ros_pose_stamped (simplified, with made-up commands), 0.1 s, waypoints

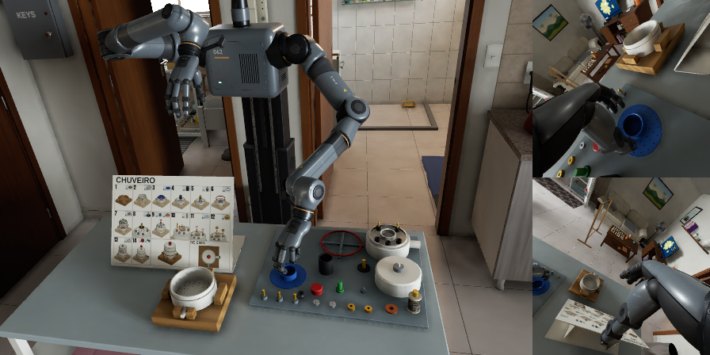R 505 24 1351, 0 0 -100, 100 0 0, 96, tips 17 -13 122, 29 106 124, 6 107 125, -18 107 121. L 585 310 908, 0 -1 -100, -96 27 0, 62, tips 17 -7 124, 27 -86 124, 6 -86 124, -13 -40 67. Camera 1480 639 1717, -81 -34 -48, -34 94 -8
right_pose: {position: {x: 0.5048, y: 0.0240, z: 1.3513}, orientation: {x: 0.707, y: 0.707, z: 0.000, w: 0.000}}
right_gripper: {position: 0.0960}
right_thumb: {thumb_x: 0.0169, thumb_y: -0.0126, thumb_z: 0.1220}
right_index: {index_x: 0.0291, index_y: 0.1059, index_z: 0.1235}
right_middle: {middle_x: 0.0056, middle_y: 0.1069, middle_z: 0.1246}
right_ring: {ring_x: -0.0180, ring_y: 0.1068, ring_z: 0.1211}
left_pose: {position: {x: 0.5849, y: 0.3100, z: 0.9080}, orientation: {x: 0.603, y: -0.798, z: 0.002, w: 0.003}}
left_gripper: {position: 0.0619}
left_thumb: {thumb_x: 0.0169, thumb_y: -0.0075, thumb_z: 0.1237}
left_index: {index_x: 0.0271, index_y: -0.0858, index_z: 0.1245}
left_middle: {middle_x: 0.0056, middle_y: -0.0860, middle_z: 0.1244}
left_ring: {ring_x: -0.0131, ring_y: -0.0402, ring_z: 0.0672}

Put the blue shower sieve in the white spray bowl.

right_pose: {position: {x: 0.5051, y: 0.0235, z: 1.3513}, orientation: {x: 0.702, y: 0.712, z: 0.000, w: 0.000}}
left_pose: {position: {x: 0.5851, y: 0.3099, z: 0.9022}, orientation: {x: 0.598, y: -0.802, z: 0.001, w: 0.000}}
left_gripper: {position: 0.0626}
left_thumb: {thumb_x: 0.0166, thumb_y: -0.0068, thumb_z: 0.1236}
left_index: {index_x: 0.0269, index_y: -0.0867, index_z: 0.1244}
left_middle: {middle_x: 0.0056, middle_y: -0.0862, middle_z: 0.1244}
left_ring: {ring_x: -0.0131, ring_y: -0.0410, ring_z: 0.0668}
